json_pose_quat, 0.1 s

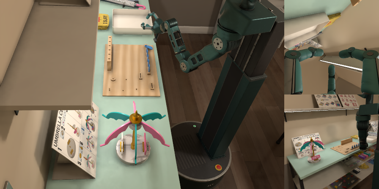R 271 -590 195, 52 -84 -15, 48 14 87, 44, tips 0 -33 143, 25 15 136, -26 15 136. Base. Camera 881 903 1183, -27 -63 -72, -94 32 7
{"arm": {"position": [0.271, -0.590, 0.195], "rotation": [0.650, 0.657, 0.381, 0.016], "gripper": 0.044, "thumb": [0.000, -0.033, 0.143], "index": [0.025, 0.015, 0.136], "middle": [-0.026, 0.015, 0.136]}, "base": [0.000, 0.000, 0.000]}

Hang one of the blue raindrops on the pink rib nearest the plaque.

{"arm": {"position": [0.268, -0.590, 0.198], "rotation": [0.668, 0.707, 0.204, 0.111], "thumb": [0.000, -0.031, 0.137], "index": [0.026, 0.016, 0.137], "middle": [-0.026, 0.015, 0.137]}}
